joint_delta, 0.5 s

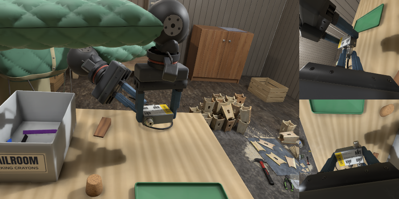R joints 95 24 -88 78 -89 94 82, 914 -42 109, 3 -1 -100, -45 -89 -1, 75. L joints 91 23 -96 110 19 -97 -149, 847 -38 106, 92 19 -34, -23 -45 -86, 17. Torso joints 520. Camera 1194 -401 372, -58 68 -44, 72 69 10

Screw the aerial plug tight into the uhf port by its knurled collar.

R501500497501497502496487 L395563696498712668639515
